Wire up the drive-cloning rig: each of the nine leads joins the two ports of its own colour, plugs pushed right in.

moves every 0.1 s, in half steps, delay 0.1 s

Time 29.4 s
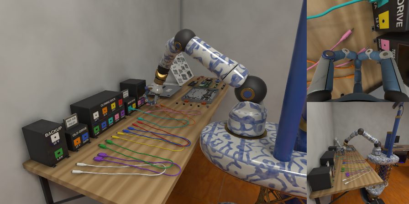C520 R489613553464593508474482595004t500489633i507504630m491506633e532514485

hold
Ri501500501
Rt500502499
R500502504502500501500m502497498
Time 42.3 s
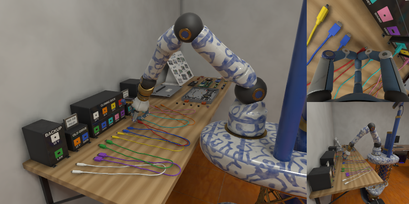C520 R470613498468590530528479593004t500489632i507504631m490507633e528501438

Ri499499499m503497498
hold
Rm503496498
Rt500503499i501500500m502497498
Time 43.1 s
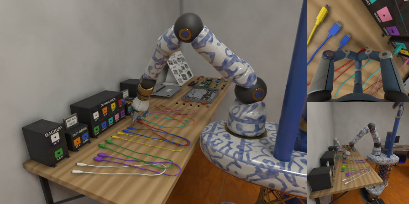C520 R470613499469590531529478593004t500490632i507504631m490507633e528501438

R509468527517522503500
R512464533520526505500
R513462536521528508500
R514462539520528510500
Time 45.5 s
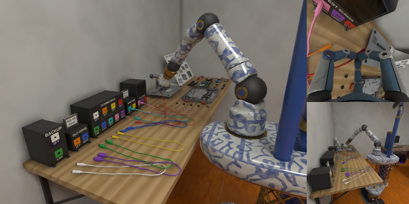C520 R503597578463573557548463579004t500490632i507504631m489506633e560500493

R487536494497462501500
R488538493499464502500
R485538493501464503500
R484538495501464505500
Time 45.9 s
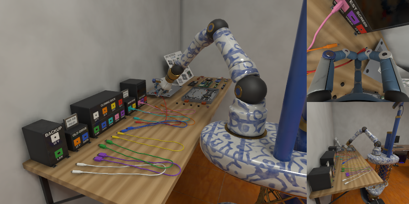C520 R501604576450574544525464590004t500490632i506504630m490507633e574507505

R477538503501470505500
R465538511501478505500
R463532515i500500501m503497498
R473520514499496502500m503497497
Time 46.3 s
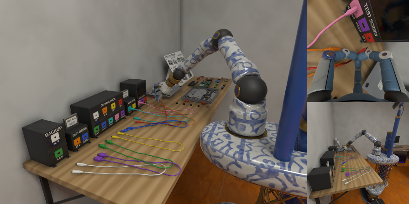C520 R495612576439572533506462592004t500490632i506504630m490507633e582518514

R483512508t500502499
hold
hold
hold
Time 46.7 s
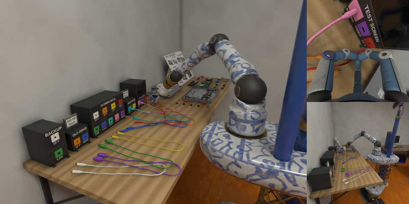C520 R491614577438571532505463593004t500490632i506504631m489506633e579522516

hold
R491502504511496502500m503497498
R482500503518494504500
R484500504517494503500i501500500m503498498
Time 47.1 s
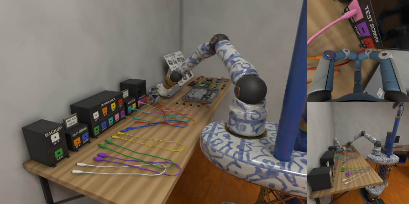C520 R491614577437570534504460591004t500490632i506504631m489506633e580523517

R485502505512496503500
R489504507
R492506509
R495508509
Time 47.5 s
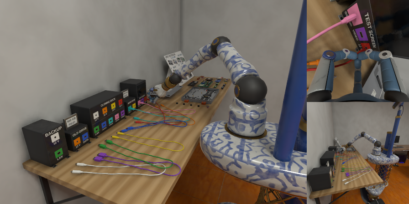C520 R488613578434565538503451587004t500490632i507504631m489506633e582525518

R496508510i499500500
R495508511
R494508510m504498497
R496504507t500499501i502501501m500500501
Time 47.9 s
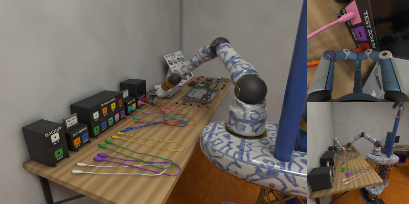C520 R487614579434565538503451587002t500491632i507504631m491505632e581527519

R497500505
R497498505
R497498505
hold
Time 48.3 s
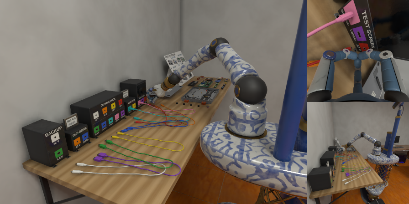C520 R486614580434565538503451587004t500490632i508505632m491505633e580527518

hold
hold
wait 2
R502494497495506497500t500494500i505503501m495503500
R506484487490514494500t500493500i506503501m494503500
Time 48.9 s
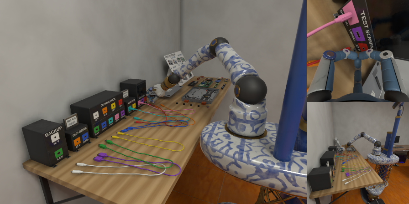C520 R487613579435565538503452588004t500490632i509505632m491505633e580526518

R511484478485522493500
R516492474484526492500
R518496471484528492500
R516498470484528492500
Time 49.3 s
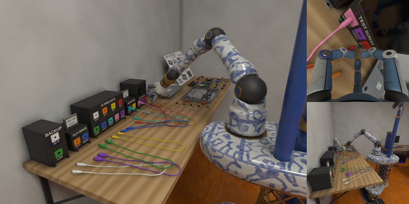C520 R490610574445573541516461591017t500484632i514508633m485508633e572515511

R515504472486528492500
R514512473488526493500
R511516481491520495500
R508516491495514497500
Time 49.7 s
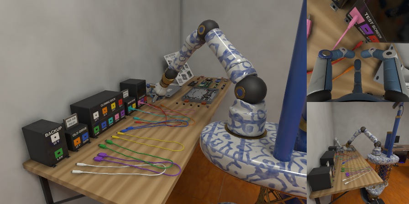C520 R494611567456579543532469589017t500483632i514508633m485508633e561506500

R502512497
hold
hold
hold
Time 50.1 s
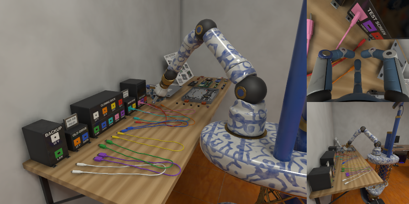C520 R495612566459580544536470588017t500483632i514508633m485508633e557505498

hold
R490514513495498497500
R481524524491496492500
R474532531488494488500e433528480
R473532533487494487500
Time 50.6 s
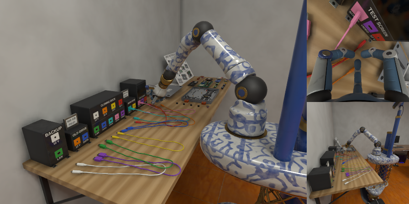C520 R493614568460582541533472590017t500483632i514508633m485508633e552508497

R477526526490496489500
R486520519494498494500
R493512512497498498500
R496506507
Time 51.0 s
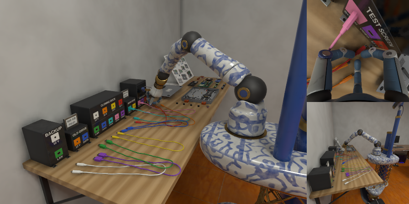C520 R489620573465588533528476593017t500483632i514508633m485508633e541518497

hold
hold
hold
hold
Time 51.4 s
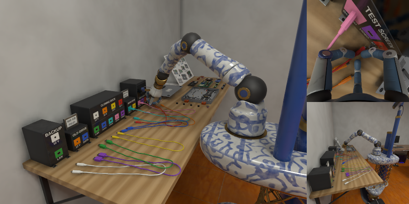C520 R489620573465588532528477593017t500483632i514508633m485508633e541519498

R496508507501502498500
R492514509503502499500
R493516507
R499514506
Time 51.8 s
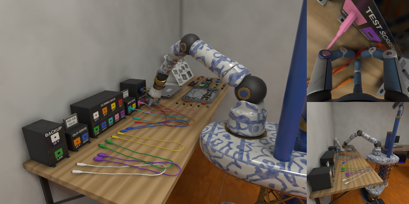C520 R488622574466588533528476593017t500483632i514508633m485508633e540520498

R500512504
R498510503
hold
hold
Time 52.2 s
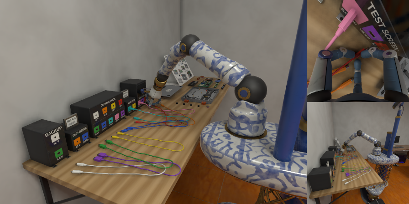C520 R488623574466588534529476593017t500483632i514508633m486508633e540521498

hold
Ri500500499
R498506503t500503500m502499500
Rt500505500m504498500
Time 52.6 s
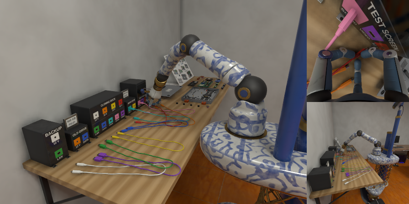C520 R488623574466588534529476593017t500484632i514508633m486508632e540521498

hold
R497504505t500504500m504498500
Rt500501499i497498499m502499498
Rt500501499i496498499m502499498
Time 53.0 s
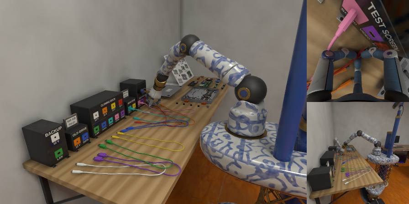C520 R488623574466588533528476593011t500488633i514508632m489506633e540521498

R498504503t500501499
R498500503t500502499i497498499m503498499
R498494503i497498499m503498498
R502488501t500502499
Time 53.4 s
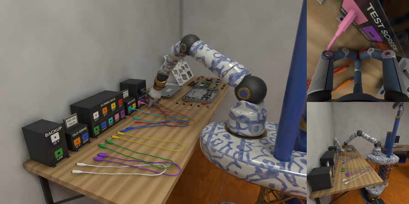C520 R488622574466588534528476593007t500489632i511506631m491506631e540521498

R504484500i499500500m501499499
R507480500
R508476498
R508476498m502499499
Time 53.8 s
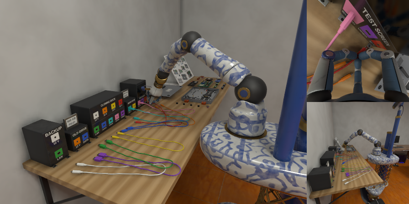C520 R489617573466588534528476593006t500489632i509506631m491506631e541517497

R507482500
R503492502
hold
hold
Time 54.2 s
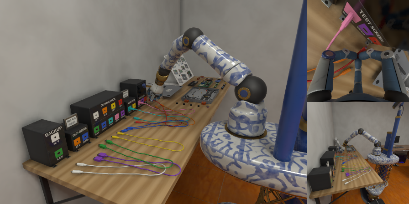C520 R491614572466588534528476593006t500489632i509506631m491506632e543513495

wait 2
R501494505502492504500t500503499i498498499m504497498
R504482505505484510500t500504498i496498498m505496497
R507476507509480515500i496497498m506496496
R510480506511478516500t500506497i495497498m507495495
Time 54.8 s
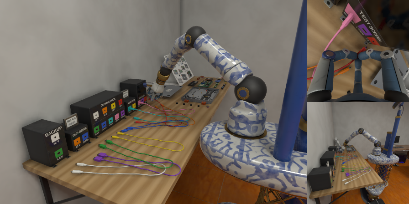C520 R491611573461586533524474594004t500490632i508505630m491506632e548511497

R516490508513476517500t500506496m508495494
R523502509514476520500t500506496i496498498
R522518511514478520500i498499499m507494495
R511526513515480518500t500505497
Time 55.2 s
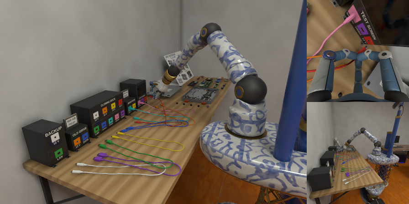C520 R495608573445576534512467594002t500490632i505503629m492507632e569510506

R489524519511488513500t500504498i500500501m505496497
R472522523t500503498i501501501m504496497
R470522519t500503499i502501502m503497498
R480516514t500502499
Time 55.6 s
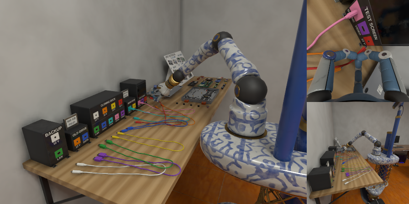C520 R493612576435568534506461592002t500490633i506503630m492506633e582520516

R492508509i502501502m502497499
R496506507
hold
Rt500502499
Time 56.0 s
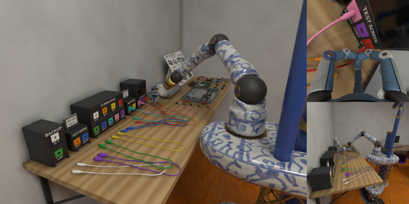C520 R491614578435568533506461592003t500490633i507504630m492506633e579522516

hold
Rm502498499
hold
hold
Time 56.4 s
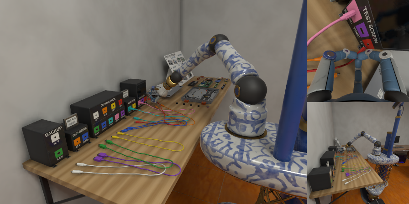C520 R491614578435568533506461592003t500490633i507504631m492506634e579523516

R492500505499500502500i501501501
R489498507500500504500
R489502510
R491506511
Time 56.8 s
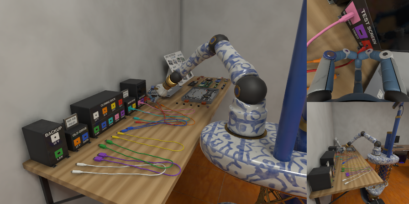C520 R489613578434567533507461592004t500490634i508505632m492506634e579523517

R492506509
R495508509
R496510510
R495508511
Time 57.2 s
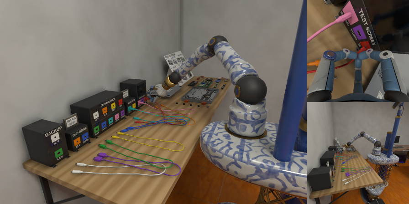C520 R488614579434567533507461592004t500490634i508505632m492506634e578524517

R495504509
R494500506
R494498506
R495498504
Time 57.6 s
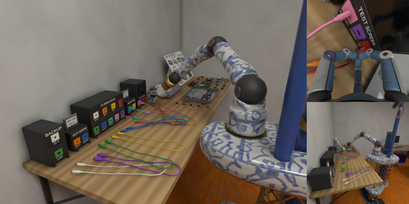C520 R488614580434567533507461592004t500490634i508505632m491506634e577525517

R493500503
hold
hold
hold
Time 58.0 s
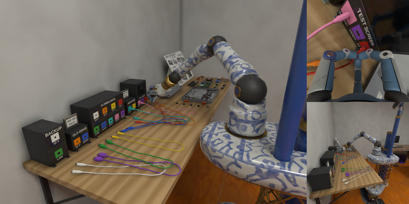C520 R488614579434567534507461592004t500490634i508505632m491506634e577524517

hold
R491502506499500502500t500504497i497498498m505496496
R487502506498502503500t500508495i493496495m509494493
R484504507498502503500t500511492i489493491m514491488
R484504507498502503500t500512492i490494492m515491488
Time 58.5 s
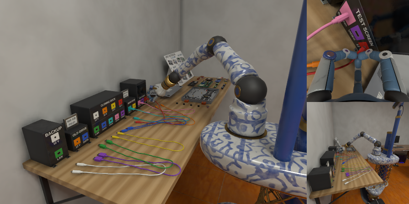C520 R487614580434567534508462592002t500490633i506504631m491506634e577525517

R483504508498502503500
R483504508500502504500
R483504508
R480506509
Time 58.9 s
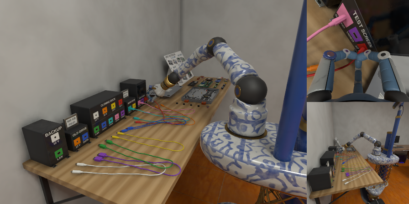C520 R486614580433565534511463592001t500490633i504503630m491506633e577526518

Rt500510494i494496495m513491490
R480506509t500508495i497498497m510493493
Rt500505497i501500500m506495496
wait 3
R488504504t500505498
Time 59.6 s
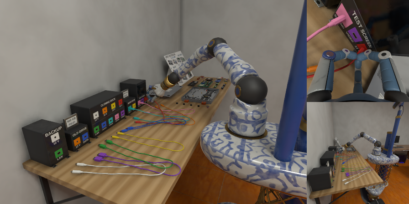C520 R486614580432565535511463592002t500490632i505503629m491506632e577527518

R495504501t500502499i502501501m503497498
R497504501t500497499i507504502m498500499
R497504501498500499500t500493500i509505503m494502500
R498500499498500496500t500492500i508505502m494503500
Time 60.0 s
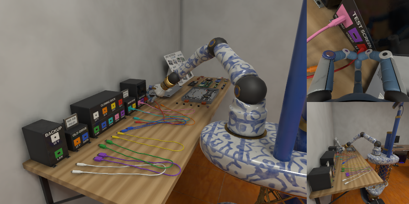C520 R485613580432565534511462592006t500489632i508505631m490507632e578527518

R503496499496500495500m494502501
R510488499495500492500
R514480497493500489500m499500500
R519476495494500487500
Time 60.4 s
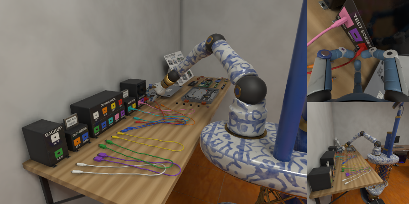C520 R487611578435569532509465593020t500482632i515509632m484509633e574522515

R523478493495500490500
R525482490m501500500
R528482484498500496500
R523474474t500502499i498498498m503498498
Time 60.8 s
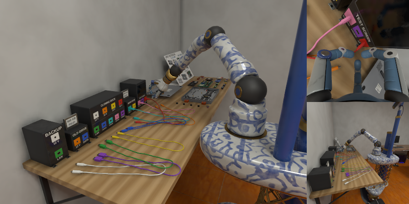C520 R493606576439573531507467594020t500482632i515509632m484509633e571513509

R511466460498500496500t500501501i500500501m501500500
R493458446497498493500t500502499i498499499m503499498
R479452435497496493500t500500501i501500501m500500501
R469456425497498493500
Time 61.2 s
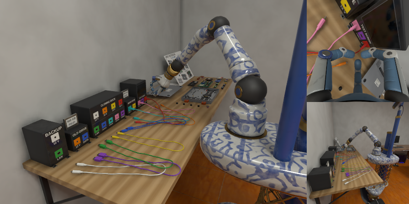C520 R495597565442576529505467594016t500483632i514508632m486508632e572503501

R466466418495498492500
R463480412496496491500
R462492409496496491500
R463500407495498492500
